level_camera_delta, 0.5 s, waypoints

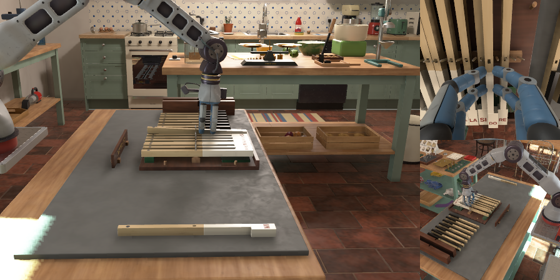R -6 390 1322, -6 100 0, -4 0 100, 7, tips 18 -12 146, 18 11 146, -18 11 146, -18 -12 146. Base. Camera 1286, 0 31 95, 100 -1 0

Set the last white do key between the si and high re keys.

R499501500500500496493t500515493i500478489m500479489r500522490 B500500500
